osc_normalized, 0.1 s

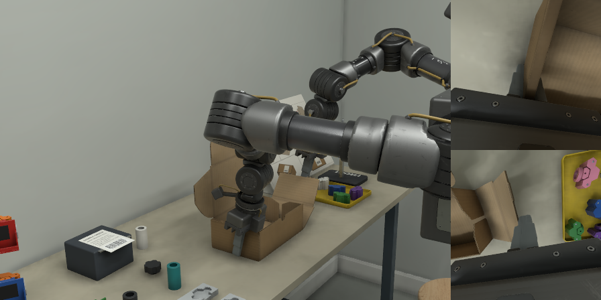R 578 -208 114, 24 0 -97, 0 -100 0, 0. L 578 137 17, 24 0 -97, 1 -100 0, 9. Base. Camera -123 1111 607, 58 -77 -27, -80 -60 -3

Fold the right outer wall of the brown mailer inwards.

[0.003, 0.104, 0.063, 0.000, 0.000, 0.000, 0.99, 0.000, 0.000, 0.000, 0.000, 0.000, 0.000, 0.92, 0.000, 0.000, 0.000]
